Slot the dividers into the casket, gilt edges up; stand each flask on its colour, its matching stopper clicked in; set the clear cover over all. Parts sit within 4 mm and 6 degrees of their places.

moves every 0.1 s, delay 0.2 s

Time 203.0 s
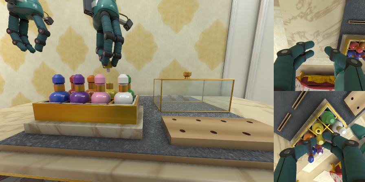C509 R478489308502600492566492425010t500486644i512514646m488513646e550431291 L414476324500600500600500492022t500520645i512481646m488481647e376440265 E505508

R501518501
R499511499
R499506499
R500505499
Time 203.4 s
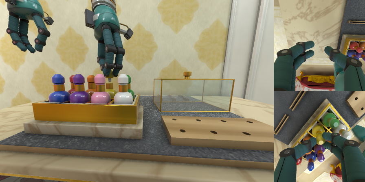C509 R479496308503600492566492425010t500486644i512514646m488513646e550434292 L414476324500600500600500492022t500520645i512481646m488481647e376440265 E505508

R500503500
hold
hold
hold
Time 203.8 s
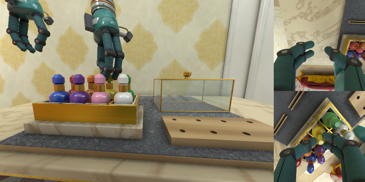C509 R479498308503600492566492425010t500486644i512514646m488513646e550435293 L414476324500600500600500492022t500520645i512481646m488481647e375440265 E505508

R500505500
R500510500
R500510500
R500512500
R500513500
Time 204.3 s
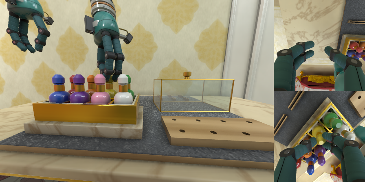C509 R478499308503600492566492425010t500487644i512514646m488513646e550435293 L414475324500600500600500492022t500520645i512481646m488481647e375440265 E505508

R500511500e498501500
R500505500
R500500499
R500497499
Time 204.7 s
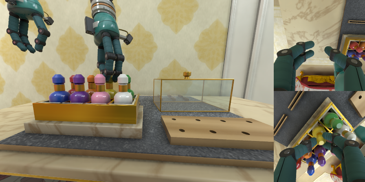C509 R478499308503600492566492425010t500487644i512514646m488513646e549435293 L414475324500600500600500492022t500520645i512481646m488481647e375440265 E505508

R500495500
R500494500
hold
R500499500
